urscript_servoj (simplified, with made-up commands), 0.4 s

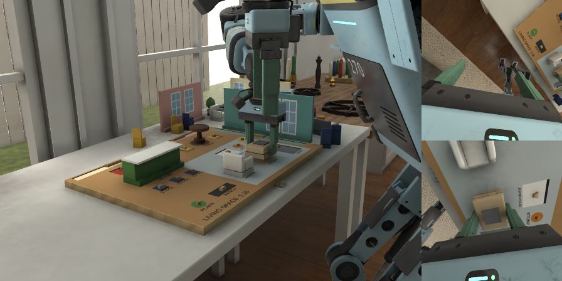R joints 116 21 -109 124 -102 75 50, 339 -56 49, 0 -1 -100, 81 -58 0, 55. L joints 8 113 29 122 113 -86 40, 385 376 269, 0 1 -100, 0 -100 -1, 110. Torso joints 408. Base. Camera 458 977 393, 1 -95 -30, -100 0 -3
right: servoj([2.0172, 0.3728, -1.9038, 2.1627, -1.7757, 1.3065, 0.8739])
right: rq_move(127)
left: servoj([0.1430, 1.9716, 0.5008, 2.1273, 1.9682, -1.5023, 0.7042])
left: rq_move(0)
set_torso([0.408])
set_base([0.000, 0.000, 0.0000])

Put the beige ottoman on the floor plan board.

right: servoj([1.9992, 0.3631, -1.9182, 2.1463, -1.7949, 1.3031, 0.8664])
right: rq_move(149)
set_base([0.000, 0.000, -0.0002])
